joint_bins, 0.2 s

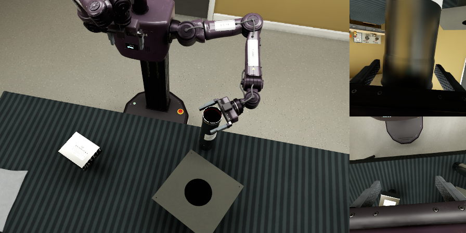R joints 164 8 -127 83 79 108 -51, 307 21 1397, 0 0 -100, 0 100 0, 110. L joints 62 109 -75 105 0 60 80, 461 392 1175, 53 -82 -21, 84 54 0, 110. Torso joints 762. Camera 1099 378 2319, -48 -10 -87, -20 98 0

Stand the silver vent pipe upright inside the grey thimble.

128 128 128 128 128 128 128 255 129 128 126 128 130 128 128 162 128
